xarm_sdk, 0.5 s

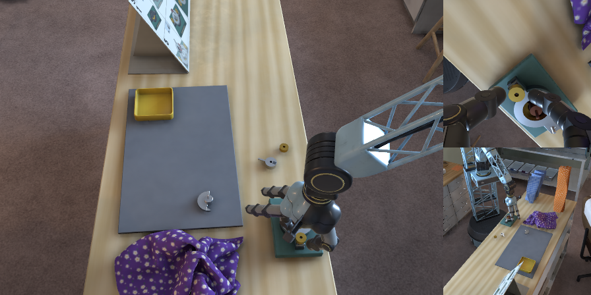R 664 36 70, 0 0 -100, 99 -11 0, 31, tips 0 -28 175, 30 123 158, 0 26 178, -30 124 157. Camera 583 498 952, 33 -51 -80, -83 -56 2
arm.set_servo_cartesian([664.0, 36.2, 69.8, 180.0, -0.2, 83.5])
arm.set_gripper_position(172)
arm.move_thumb(0.0, -28.1, 175.4)
arm.move_index(30.3, 123.2, 158.5)
arm.move_middle(0.0, 26.0, 178.0)
arm.move_ring(-30.3, 124.5, 157.3)

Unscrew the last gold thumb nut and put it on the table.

arm.set_servo_cartesian([664.0, 36.7, 70.1, 180.1, -0.2, 62.5])
arm.set_gripper_position(171)
arm.move_thumb(0.0, -28.8, 175.3)
arm.move_index(30.3, 124.9, 157.2)
arm.move_middle(0.0, 25.8, 177.9)
arm.move_ring(-30.3, 124.0, 157.5)
